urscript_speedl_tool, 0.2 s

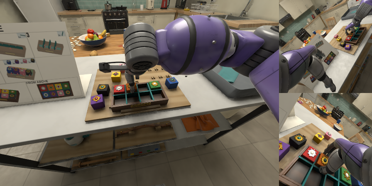R -35 269 302, -2 100 2, -18 -2 98, 40, tips 15 17 124, 24 72 126, 7 72 126, -10 43 56. L -398 57 91, 1 100 0, -26 0 -97, 96, tips 15 12 123, 21 -106 124, 4 -106 125, -13 -107 122. Base. Head -10 46. Camera 331, 0 72 69, 100 0 0

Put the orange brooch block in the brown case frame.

speedl(in_tool([-0.001, 0.001, 0.007, 0.00, 0.00, 0.00]), a=5) # right
rq_move(187) # right
set_thumb([0.000, -0.018, 0.004]) # right
set_index([0.004, 0.012, 0.001]) # right
set_middle([-0.004, 0.007, 0.000]) # right
set_ring([0.000, 0.000, 0.000]) # right
speedl(in_tool([0.000, 0.000, 0.000, 0.00, 0.00, 0.00]), a=5) # left
rq_move(0) # left
set_thumb([0.000, 0.000, 0.000]) # left
set_index([0.000, 0.000, 0.000]) # left
set_middle([0.000, 0.000, 0.000]) # left
set_ring([0.000, 0.000, 0.000]) # left
set_base([0.000, 0.000, 0.00])
set_head([0.00, 0.00])
